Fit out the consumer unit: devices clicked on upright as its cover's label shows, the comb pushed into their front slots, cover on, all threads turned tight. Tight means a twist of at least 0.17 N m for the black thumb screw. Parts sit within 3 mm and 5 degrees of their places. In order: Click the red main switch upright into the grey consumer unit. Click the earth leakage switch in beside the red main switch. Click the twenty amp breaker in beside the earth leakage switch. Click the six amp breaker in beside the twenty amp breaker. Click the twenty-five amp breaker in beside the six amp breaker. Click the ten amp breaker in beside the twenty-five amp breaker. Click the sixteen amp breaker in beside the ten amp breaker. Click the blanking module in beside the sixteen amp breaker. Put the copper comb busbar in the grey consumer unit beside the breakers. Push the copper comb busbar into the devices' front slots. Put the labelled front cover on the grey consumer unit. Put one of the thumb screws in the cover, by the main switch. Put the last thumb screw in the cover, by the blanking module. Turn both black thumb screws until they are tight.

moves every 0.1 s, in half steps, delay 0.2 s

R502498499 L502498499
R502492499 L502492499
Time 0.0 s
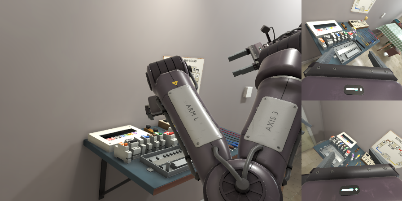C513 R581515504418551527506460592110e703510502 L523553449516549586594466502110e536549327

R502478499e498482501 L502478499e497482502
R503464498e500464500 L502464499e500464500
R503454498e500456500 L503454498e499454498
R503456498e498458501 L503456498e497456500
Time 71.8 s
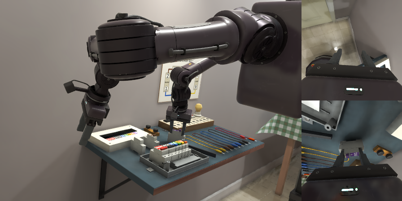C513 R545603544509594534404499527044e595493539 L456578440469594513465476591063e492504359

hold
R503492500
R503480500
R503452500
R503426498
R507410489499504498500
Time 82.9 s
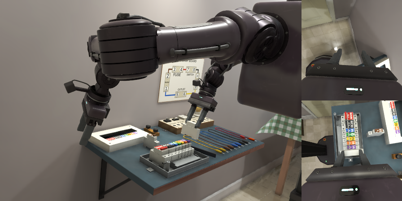C513 R553580509466589469433499574043e642485551 L456578440469594513465476591063e492504359

hold
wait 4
R500500500
hold
hold
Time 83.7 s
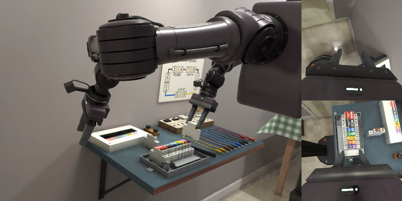C513 R554581509465588469433500574043e643486551 L456578440469594513465476591063e492504359

hold
R503498500
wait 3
R502504499
R502514499e484498500
R502532499e480508501
R499548498500500500500
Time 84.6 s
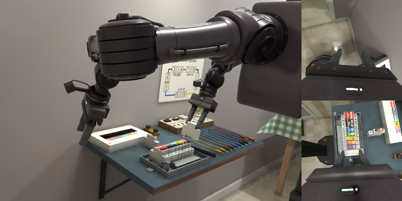C513 R554581509465588469433500574043e642486551 L456578439469594513465476591063e492504359

R499558496
R499556498
R500540497
R503520498
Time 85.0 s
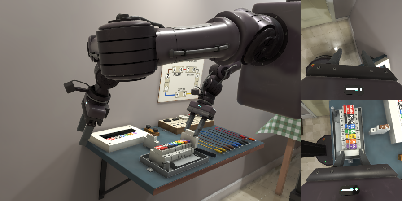C513 R553589509466589469433500574043e638490551 L456578439469594513465476591063e492505359

R503510498
R503508498
R504504499
R506502501
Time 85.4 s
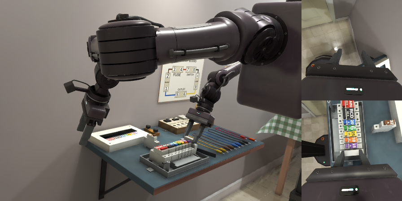C513 R553597508466589469433500574043e636493551 L456578440469594513465476591063e492505359

R507502502
R507502502
R503502500503500495500
R499504496508500491500
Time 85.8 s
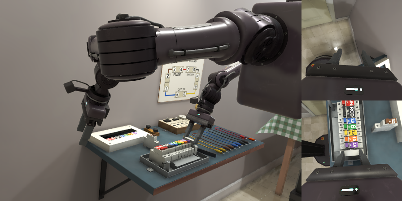C513 R554598509466589469433500574043e636494551 L456578439469594513465476591063e492505359

hold
R500502500
hold
hold
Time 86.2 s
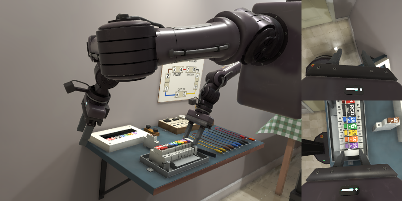C513 R553599508469591472433500574043e632493551 L456578439469594513465476591063e492505359

R500504497503500498500
R499514496505500493500
R500520497
R502530499
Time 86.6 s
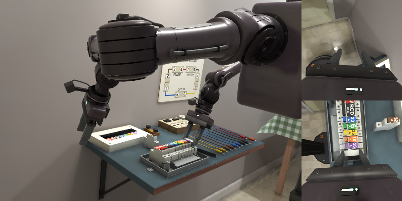C513 R553599508469591472433500574043e631493551 L456578440469594513465476591063e492505359

R503536500
R503538500
R503532500
R503522500503502498514
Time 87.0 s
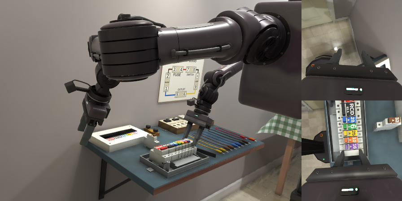C513 R553600508471592473432500574043e629493551 L456578439469594513465476591063e492505359

R503514500
R503506500
R502502499
R502496496
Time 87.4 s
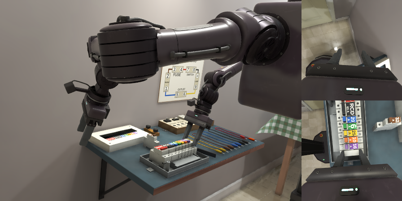C513 R553600508471592473432500574043e630494551 L456578440469594513465476591063e492506359

R503494495500500500500
hold
hold
hold
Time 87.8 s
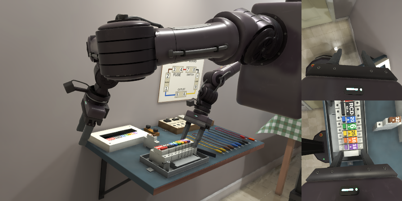C513 R552600508472592474433500574057e629494551 L456578439469594513465476591063e492505359

hold
hold
R503492500
R503480500
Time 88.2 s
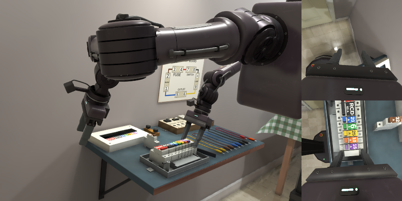C513 R553600508472592474433500574057e629493551 L456578439469594513465476591063e492505359

R504462502500504500500
R505448503500510500473
R513452507502524499500e530474502
R521464514502542499500e530482499
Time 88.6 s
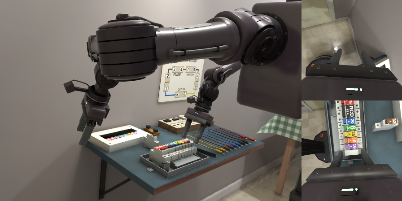C513 R553596508471592474434500575057e631491551 L456578439469594513465476591063e492505359

R529482520502558496500
R534494524502570496500
R538500526501576494500
R540500527501578494500
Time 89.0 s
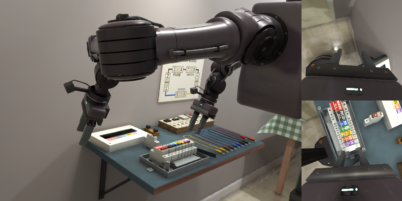C513 R556588510467593483453500588040e639487551 L456578439469594513465476591063e492505359

R540502527501578494500
R538506526501574494500e492504499
R532518521499564496500e481506502
R527534514498550497500
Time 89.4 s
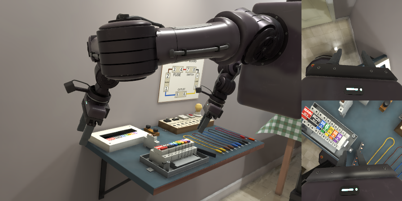C513 R565588517468595505516500599030e644490551 L456578440469594513465476591063e492505359

R520550509499532498500
R512556506502516499500
R507544502
R503524500
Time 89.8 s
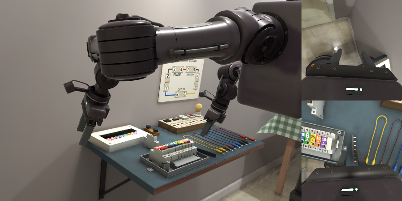C513 R570593520474595514550500587030e641493551 L456578439469594513465476591063e492505359

R502508499
hold
hold
hold
